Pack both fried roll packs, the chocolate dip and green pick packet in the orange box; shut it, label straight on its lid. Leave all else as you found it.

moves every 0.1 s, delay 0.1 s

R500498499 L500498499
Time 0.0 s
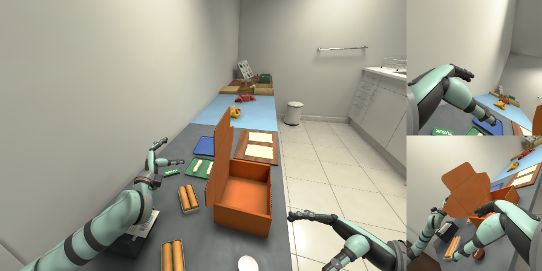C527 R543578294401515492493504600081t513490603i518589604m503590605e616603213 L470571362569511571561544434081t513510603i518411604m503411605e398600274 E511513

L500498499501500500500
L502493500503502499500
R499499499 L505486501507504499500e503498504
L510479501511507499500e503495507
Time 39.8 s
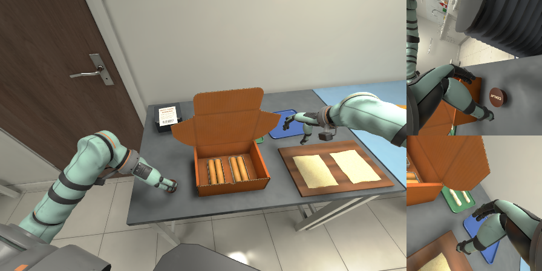C548 R573609346498600501454498589062t513502605i517576605m503576605e615553259 L461617308518594530412501548072t512504605i518418605m503419605e392606259 E520542

hold
L503515501t501495500i500505500m500505500
L506530504500499501500
L506530505i500504500m500505500e519517490
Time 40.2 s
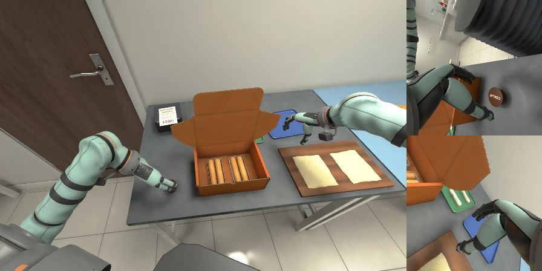C548 R573609346498600501454498589062t513502605i517576605m503576605e615553259 L462620308517594530412501548070t512502605i518420605m503420605e393607258 E520542

L504524504t500496500i500505500m500505500e517514492
L503521504t500496500m500505500e514511494
L502517503t500495500i500504500m500505500e512508495
L501508501t500496500i500505500m500505500
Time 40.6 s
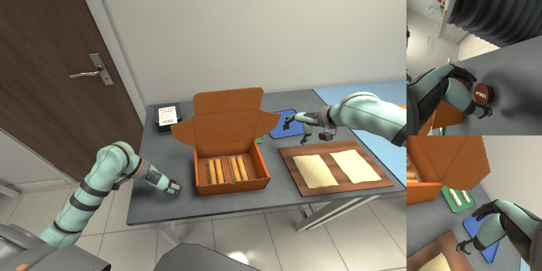C548 R573609346498600501454498589062t513502605i517576605m503576605e615553259 L464632310516594530412500547058t513497605i518426605m504427605e400613254 E520542

L500501499t500496500i500505500m500505500
Lt500496500i500505500m500505500
Lt500496500i500505500m500505500
Lt500496500i500505500m500505500
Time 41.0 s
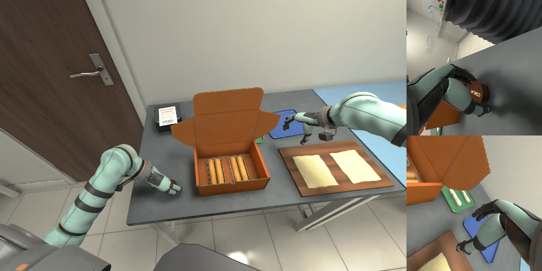C548 R573609346498600501454498589062t513502605i517576605m503576605e615553259 L464635311516594530412500547047t513492605i518432605m504433605e402614253 E520542

Lt500496500i500505500m500505500
Lt500496500i500505500m500505500
Lt500501500i500503500m500500499
Lt500495499m500501499
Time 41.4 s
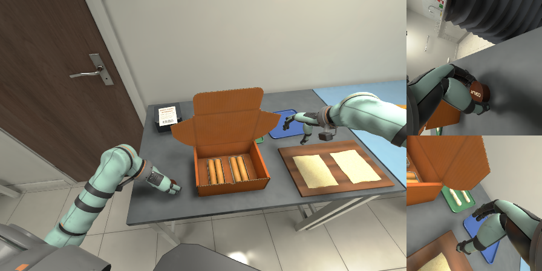C548 R573609346498600501454498589062t513502605i517576605m503576605e615553259 L464635311516594530412500547040t513489605i518437606m504437606e402614253 E520542

Lt500490499i500505499m500502499
Lt501486498i500507498m500504499
hold
Lt501487498i499509498m500506499
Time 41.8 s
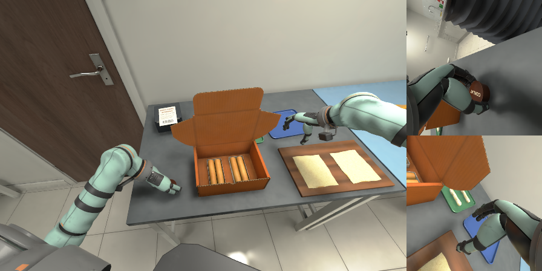C548 R573609346498600501454498589062t513502605i517576605m503576605e615553259 L464635311516594530412500547038t513488604i518438605m504437605e402614253 E520542

hold
L500496499
L501479500m500505499
L503461501500499500500
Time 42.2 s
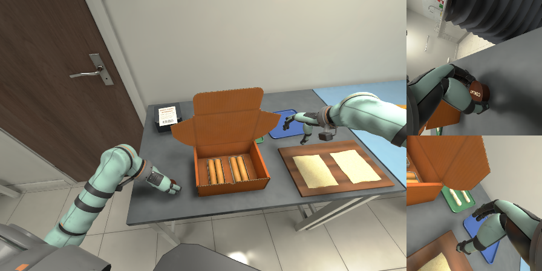C548 R573609346498600501454498589062t513502605i517576605m503576605e615553259 L464634311516594530412500547037t513488604i518438605m503438605e402614253 E520542

L513456505500494500500e493488534
L526458509500488500500e506493540
L537464511500484500500e517497545
L544471513500481500500e527499547
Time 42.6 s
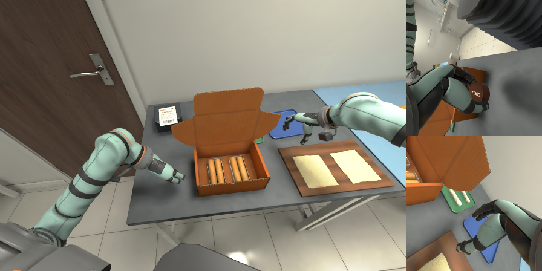C548 R573609346498600501454498589062t513502605i517576605m503576605e615553259 L470617314513594531408499538037t513488604i518438605m503438605e399609267 E520542

L550479514500479499500e538502544
L553486514501478499500e547504538
L554494514501478499500e553507528
L550500513501480499500e553508518
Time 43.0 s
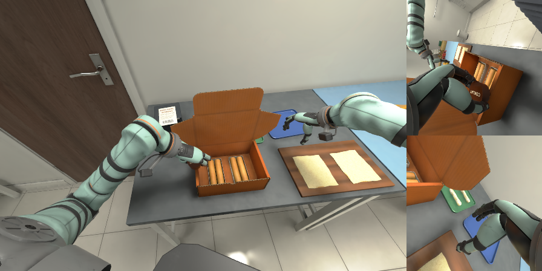C548 R573609345498600501454498589062t513502605i517576605m503576605e615553259 L491609320502594533400499508037t513488604i518438605m503438605e414609286 E520542

L531501507501488499500
L511499501501496499500t499487498
hold
hold
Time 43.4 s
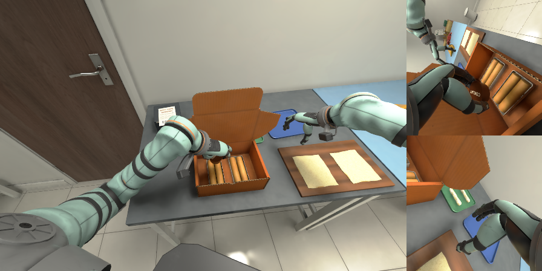C548 R573609345498600501454498589062t513502605i517576605m503576605e614553259 L504609324496594534401499489037t513488604i518438605m503438605e428611291 E520542

hold
hold
L499516499
L499532499
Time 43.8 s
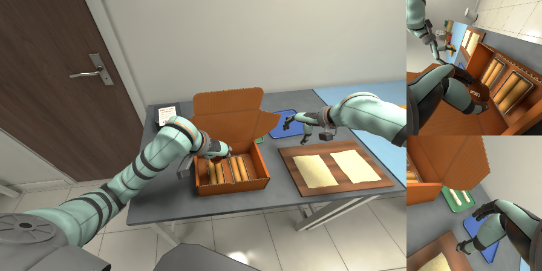C548 R573609345498600501454498589062t513502605i517576605m503576605e615553259 L504609324496594534401500489037t512488604i518438605m503438605e428611291 E520542

L499535499
L499532499e495511476
L499524499
L499515498
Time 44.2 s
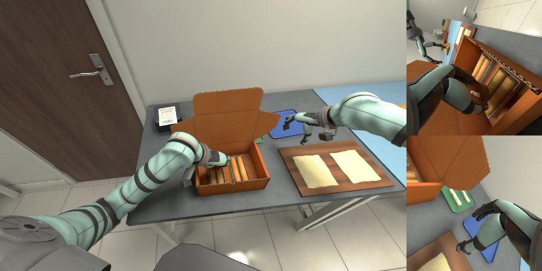C548 R573609345498600501454498589062t513502605i517576605m503576605e615553259 L504624324496594534401500489037t512488604i518438605m503438605e426617281 E520542

L500507499
hold
hold
Lt502487499i500508499
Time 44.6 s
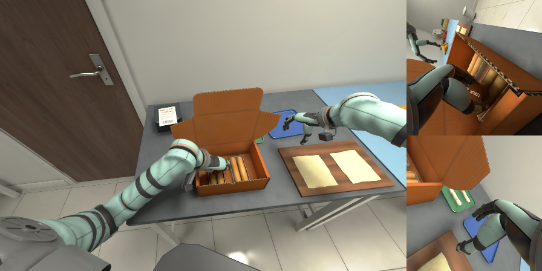C548 R573609346498600501454498589062t513502605i517576605m503576605e615553259 L504628324496594534401500489037t512488604i518438605m503438605e425618278 E520542

L499499499t501490499i500506499m501504499
Lt500497500i500502500m500501500
Lt499500500i500499500m500499500
Lt500501500i500499500m500499500
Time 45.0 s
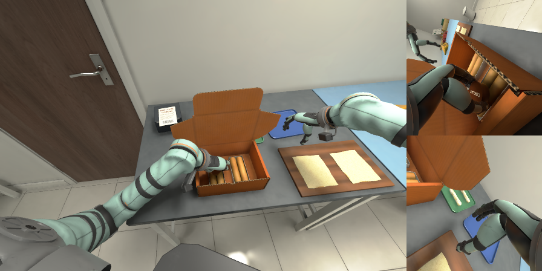C548 R573609346498600501454498589062t513502605i517576605m503576605e615553259 L504628324496594534401500489038t512488604i518438605m503438605e425618278 E520542

Lt500502500i500498500m500498500
Lt500502500i500498500m500498500
Lt500505500i500493500m500493500
Lt500506500i500489500m500490500
Lt500504500i500488500m500492500
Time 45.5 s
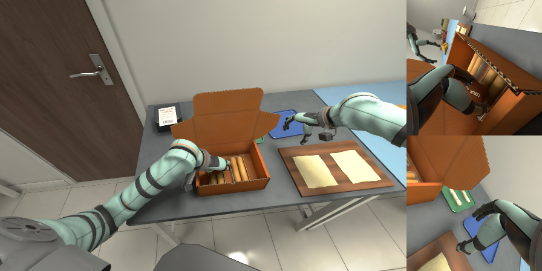C548 R573609346498600501454498589062t513502605i517576605m503576605e615553259 L504629324496594534401500489048t512492605i518432605m503432605e425618278 E520542

Li500495500
Lt501500500i500501500
Li500502500
L500494499
L500476499
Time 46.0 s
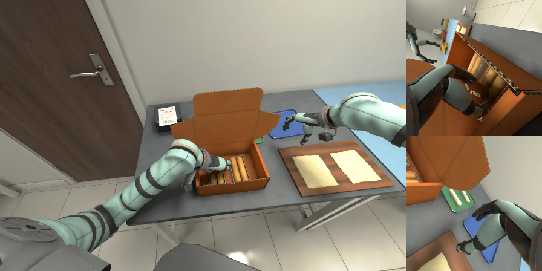C548 R573609346498600501454498589062t513502605i517576605m503576605e615553259 L504629324496594534401500489056t513495604i518426605m503426605e425618278 E520542

L498458500
L490456499499499500500
L480463499498498500500e492487519
L465478500497496499500e477491504
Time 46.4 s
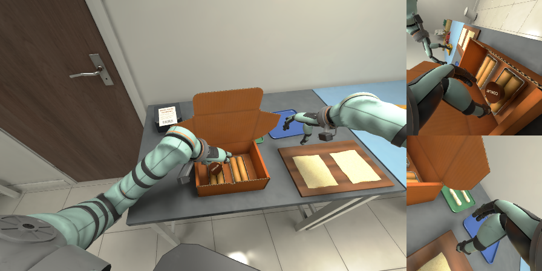C548 R573610346498600501454498589062t513502605i517576605m503576605e615553259 L502615324496594534401500489056t513495604i518426605m503426605e425614286 E520542

L453492500496495499500e463494489
L447498500495495500500e459493481
L447499501495494500500e460491477
L448499503495492499500e463490476
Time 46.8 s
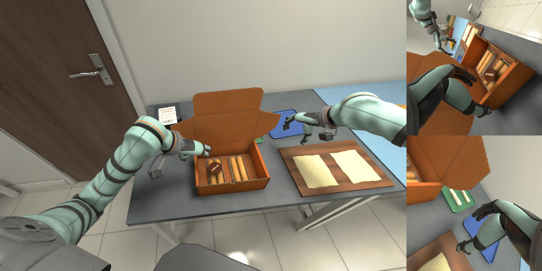C548 R573609345498600501454498589062t513502605i517576605m503576605e615553259 L484609324495596528402500482056t513495604i518426605m503426605e412610283 E520542

L448499506494491499500e467490477
L449498512493489499500e472488482
L453497518493486498500e478487489
L467495528491482497500e489488506
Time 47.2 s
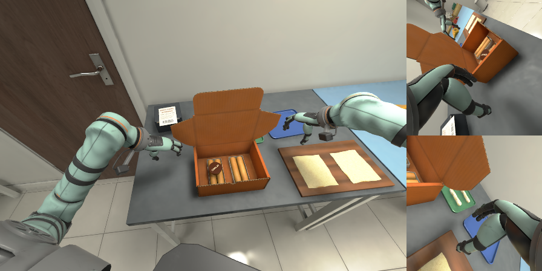C548 R573609346498600501454498589062t513502605i517576605m503576605e615553259 L462609327495598519405501469056t513495604i518426605m503426605e397606273 E520542

L484494539490479496500e501489524
L504494544491479496500e513491535
L520495544493480495500e523495539
L530496541494482495500e530497538
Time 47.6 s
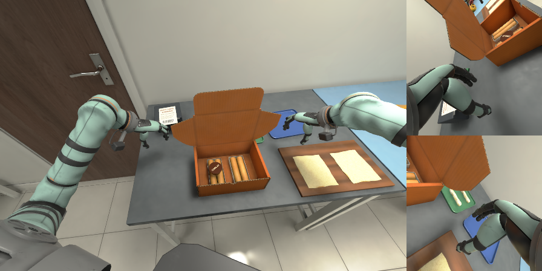C548 R573609346498600501454498589062t513502605i517576605m503576605e615553259 L454607342498600503418500443056t513495604i518426605m503426605e397601281 E520542

L535497537495484495500e535499535
L537498535497485495500e538500531
L538500535497485495500e540500528
L537502535497486495500e541498524
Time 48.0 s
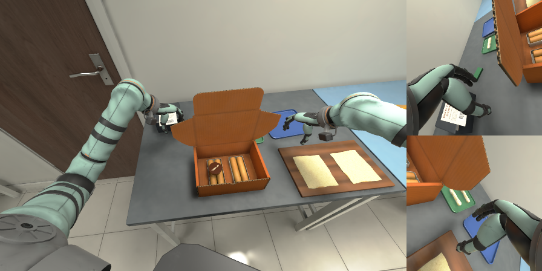C548 R573609345498600501454498589062t513502605i517576605m503576605e615553259 L468607359505600494434499425056t513495604i518426605m503426605e410599296 E520542

L536504536497486494500e541497521
L533507537497484492500
L527512539497482491500
L513518539497481489500
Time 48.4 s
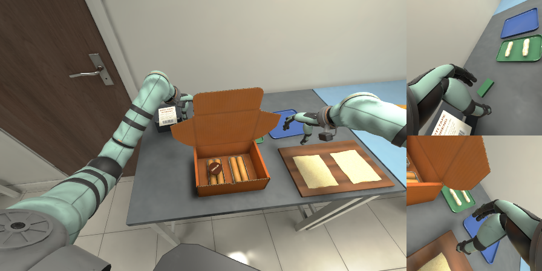C548 R573609345498600501454498589062t513502605i517576605m503576605e615553258 L484609376516598490452499412056t513495604i518426605m503426605e427598306 E520542

L500522536498482488500
L496515522499488492500
hold
hold
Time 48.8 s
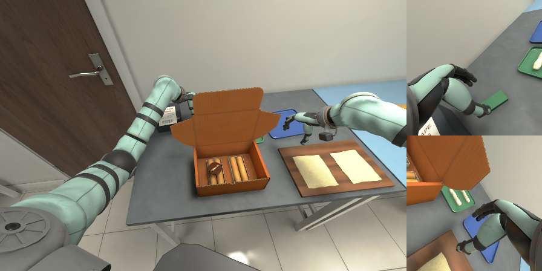C549 R573609345498600501454498589062t513502605i517576605m503576605e615553258 L487617390533594490474499403056t513495604i518426605m503426605e435596308 E520542

hold
hold
L500499499
L502508499t500495500i500505500m500505500
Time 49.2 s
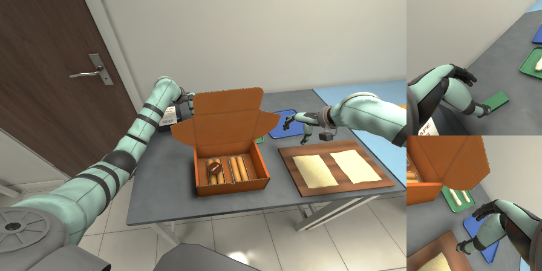C548 R573609345498600501454498589062t513502605i517576605m503576605e615553258 L487617390533594491475500403056t513495604i518426605m503426605e435597308 E520542

L505523497
L507530496501500500500t500495500i500505500m500505500
L507528497t500496500i500505500m500505500
L506523497t500496500i500505500m500505500
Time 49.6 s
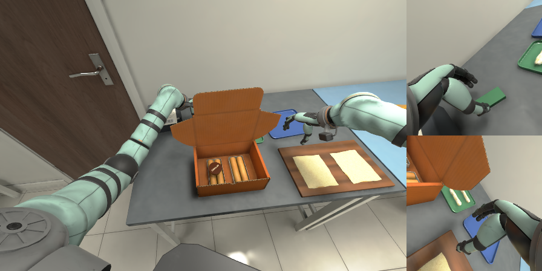C549 R573609345498600501454498589062t513502605i517576605m503576605e615553258 L489626390533594491475500403047t513491605i518431605m503431605e436600306 E520542

L505519497t500496500i500505500m500505500
L504513498t500496500i500505500m500505500
Lt500496500i500505500m500505500
Lt500496500i500505500m500505500
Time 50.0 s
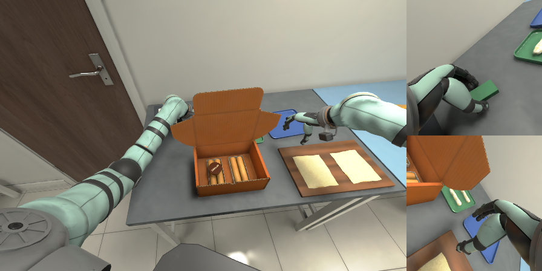C549 R573609345498600501454498589062t513502605i517576605m503576605e615553258 L491635389533594492475500403037t513486605i518437605m503437605e438602304 E520542

Lt500496500i500505500m500505500
Lt500496500i500505500m500505500
Lt500495500i500505500m500505500
Lt500499500i500501500m500499500
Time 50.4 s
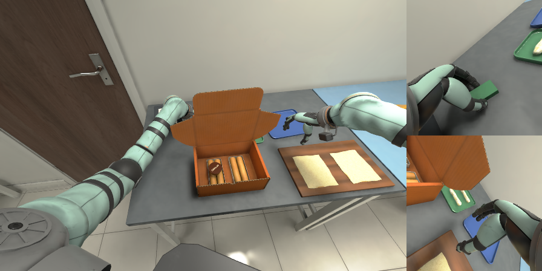C548 R573609345498600501454498589062t513502605i517576605m503576605e615553259 L491635390533594492475501403027t513482605i518443606m503443605e438602304 E520542

Lt500495499i500503499m500500499
Lt500491498i500506498m500501499
Lt500488498i500508498m500503500
Lt500489498m500503500
Li499508498m500504500
Lm500504499
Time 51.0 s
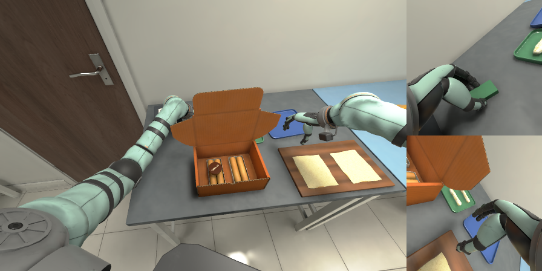C548 R573609345498600501454498589062t513502605i517576605m503576605e615553259 L491635390533594492475501403026t513481605i518443605m503442605e438602304 E520542

Lt501489497
hold
L499489498
L498471497
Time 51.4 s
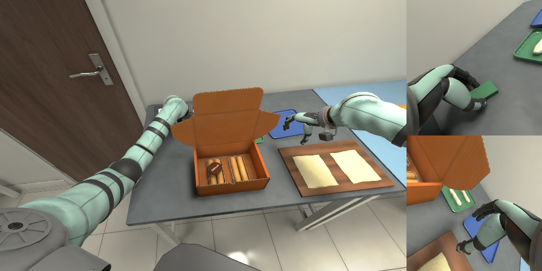C548 R573609345498600501454498589062t513502605i517576605m503576605e615553259 L491635390533594492475501403025t513481604i517443605m503443605e438602304 E520542

L492460491500504500500t501492499i500506499m500502500
L483461481500509500500
L475466472500513500500t501491498i500507498m500503499
L470470466499516500500t501489498i500508498
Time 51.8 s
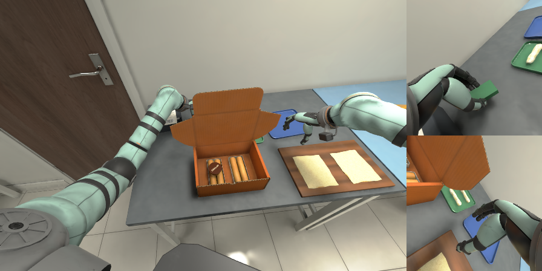C549 R573609345498600501454498589062t513502605i517576605m503576605e615553258 L487621385532594490469501405026t513481604i518443606m503442605e432601304 E520542

L468474464499517500500m500504499
L467477463499517500500e467497489
L468478461499516500500e467496487
L469479460499516500500t502488498e466493486
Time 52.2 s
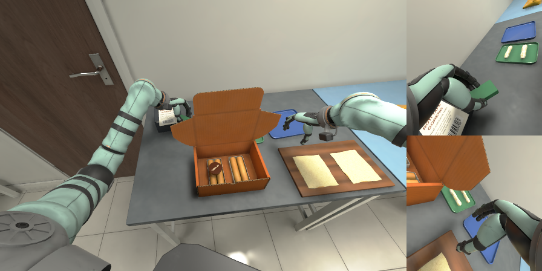C548 R573609345498600501454498589062t513502605i517576605m503576605e615553258 L474610370529594484448501415025t513481604i518444605m503443605e417601299 E520542

L470481459499515500500e465491484
L471482457498514500500e465490481
L473485454498513500500e467491478
L477488452499511500500e469492474
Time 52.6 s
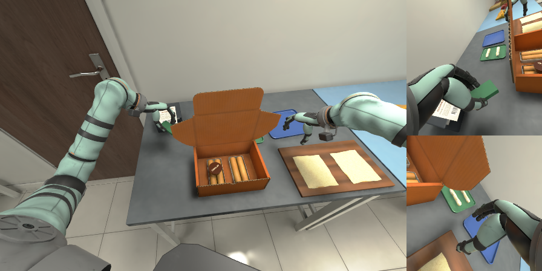C548 R573609345498600501454498589062t513502605i517576605m503576605e615553259 L461602352524594478431501428025t514481605i518444606m503443605e402598291 E520542

L487492451499508500500e475496472
L501497450498503500500e484502473
L518502456498498500500e495508480
L534507467498494500500e507513492
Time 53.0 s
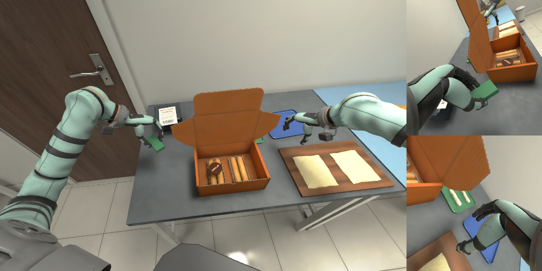C548 R573609346498600501454498589062t513502605i517576605m503576605e615553259 L456600331522594475424501435025t514481605i518444606m503443605e391597278 E520542

L546508479499491499500e518515505
L551508489499490499500e527516515
L553507495499490499500e534515521
L553506498500490499500e539514523
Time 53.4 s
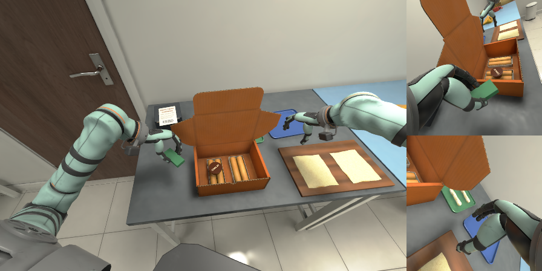C548 R573609346498600501454498589062t513502605i517576605m503576605e615553259 L474603322525594477432500426025t514481605i518444606m503443605e398603279 E520542

L553505500501490500500e544514522
L553504502501490500500t500489497e548512520
L554504504501490499500e550510517
L554504506501490499500e552508514
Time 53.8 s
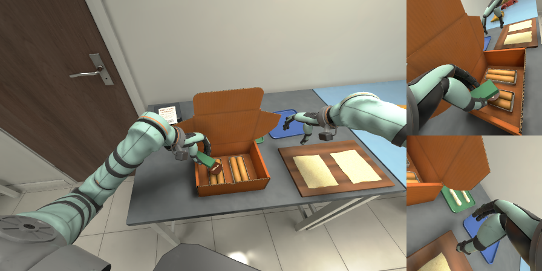C548 R573609345498600501454498589062t513502605i517576605m503576605e615553259 L497607322528594481444499417025t514481605i518444606m503443605e416609289 E520542

L553503507500490499500e553505512
L552502507500490499500e552502509
L540502505501493500500
L519500501
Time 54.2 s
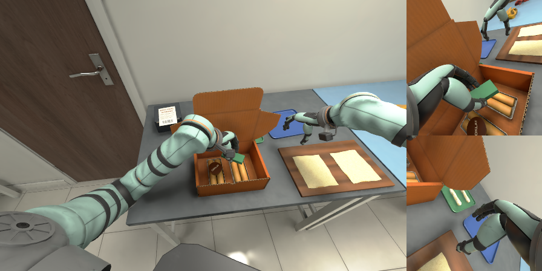C548 R573609345498600501454498589062t513502605i517576605m503576605e615553259 L520609326531594485457499410025t513481604i518444606m503443605e438611294 E520542

L504499499501499499500
Lt500490498i499507498m500503499
Lt500492499i499505499m500502499
L499507500
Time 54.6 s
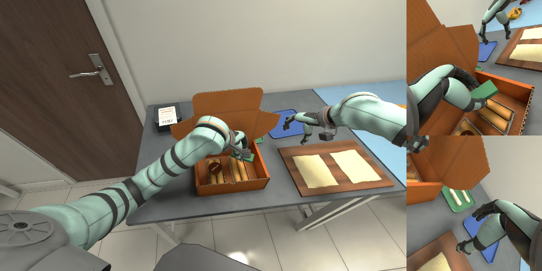C548 R573609345498600501454498589062t513502605i517576605m503576605e615553259 L525609327531594487460500409025t513481604i518444606m503443605e443611295 E520542

L499523500
L499533500
L498534499
L498528499t501491498i500507498
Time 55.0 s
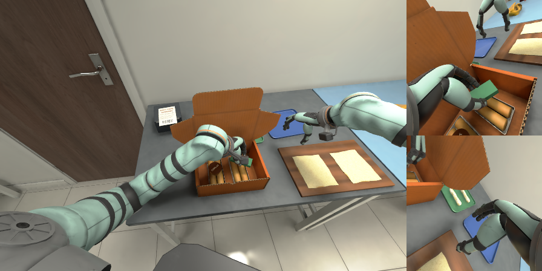C548 R573609345498600501454498589062t513502605i517576605m503576605e614553259 L525618327531594486459500409026t513481605i517443606m503443605e439613291 E520542

L498519499t501490498m501503499
L499511499t500492498i500506498
hold
hold
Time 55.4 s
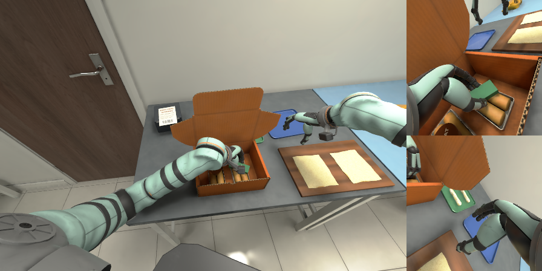C548 R573609345498600501454498589062t513502605i517576605m503576605e615553259 L525628327532594487459501409026t513481605i517444605m504443605e436615287 E520542

Li500505499m500502500
hold
R497486500499505502500t500506500i500495500m500495500 Lt500496500i500503500m500501500
R494466501498514506500t500511500i500489500m500489500 Lt500501500i500501500m500500499
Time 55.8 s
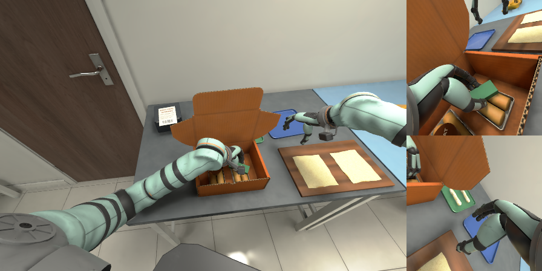C548 R573609345498600501454498589062t513502605i517576605m503576605e615553259 L525628327531594487460501409026t513482604i518444605m504443605e436615287 E520542

R491451502498519508500t500511500i500489500m500489500e500469501 Li500499500m500499500
R490447503499521509500t500504500i500498500m500499500 Lt500501500i500498500m500498500
R490447502500521509500i500499500m500498500 L499486499t500502500i500497500m500497501
R491447502500521509500i500499500 L499465499t500503500i500497500m500496500
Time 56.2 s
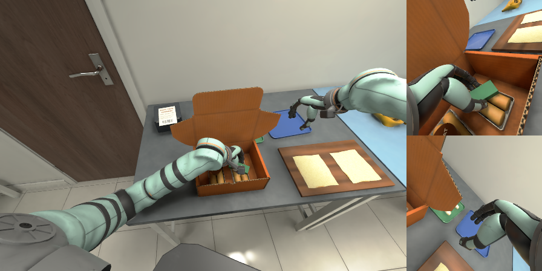C548 R570591347487599500479497598042t513512605i517566606m503567606e615541259 L525628327532594487460501409029t513484604i518442606m504442605e436615287 E520542

R491448502501521509500t500505499i500495499m500496499 L501450499i500495500m500496500
R491448502502521509500t500502500i500498500m500498500 L503445500500501500500t500501500m500497500e521484523
R491448501503521509500t500503500i500498500m500498500 L507445500500502500500m500498500e524480526
R490448501503521509500t500507500i500495500m500497500 L512447500501503499500
